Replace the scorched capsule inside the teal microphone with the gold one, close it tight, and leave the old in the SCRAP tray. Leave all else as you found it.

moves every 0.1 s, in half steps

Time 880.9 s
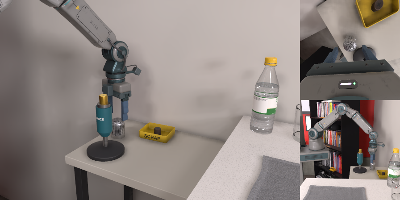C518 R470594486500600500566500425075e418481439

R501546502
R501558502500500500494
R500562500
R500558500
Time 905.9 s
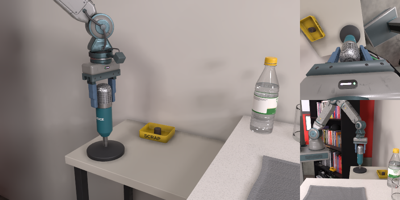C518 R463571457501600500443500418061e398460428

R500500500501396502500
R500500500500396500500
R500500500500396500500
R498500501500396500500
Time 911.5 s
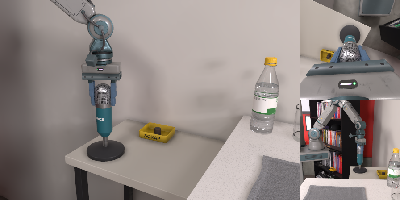C518 R463572457500600501400500509051e394462436

R498510501498530501500
R498510501498524501500
R498508501
hold
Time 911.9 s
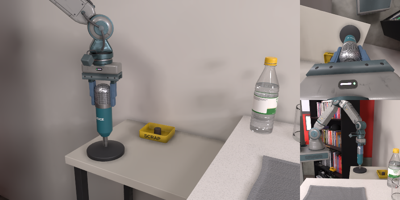C518 R463572457500600500402500520051e393463438

hold
R497504499
R497502499500502500515
hold
hold
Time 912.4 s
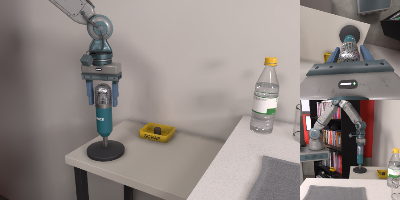C518 R463572457500600500402500521066e393463438

hold
R500498500
R500484500
R500466500500500500504
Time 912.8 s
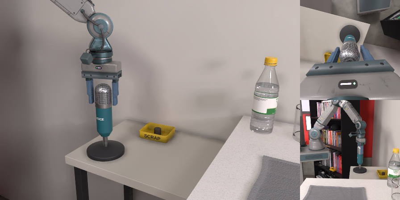C518 R463571457500600500402500521066e393462437

R500442500
R500422500500500500506
R496410496504500496500
R489408492508500489506
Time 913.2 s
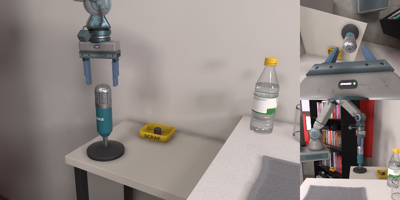C518 R462553457503600502402502522080e387457431

R477430485512500480500
R469456480518500473505
R466472477520500469500
R468478476520500469504
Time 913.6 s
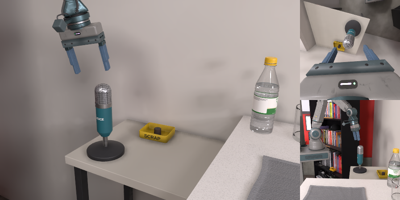C518 R456544453522596515405519523089e374447413

R469482480518500473500
R474484484515500477500
R481488489512498483500
R487492493508498489500
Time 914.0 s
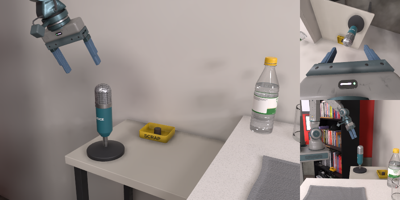C518 R451541449537590525408531525089e368443392

R495496498504500496500
hold
hold
hold
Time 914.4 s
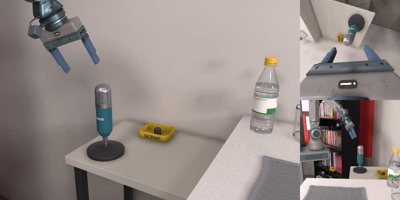C518 R450540449538589526409532526089e368443389

hold
hold
hold
hold
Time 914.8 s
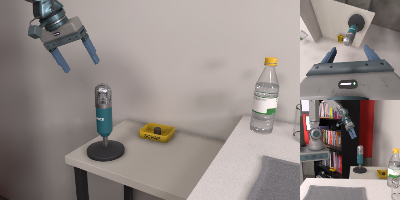C518 R450540449538589526409531526089e368443389

hold
hold
hold
hold
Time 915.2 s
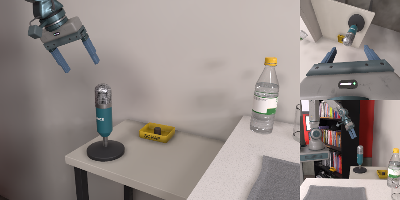C518 R450540449538589526409531526089e368443389

done
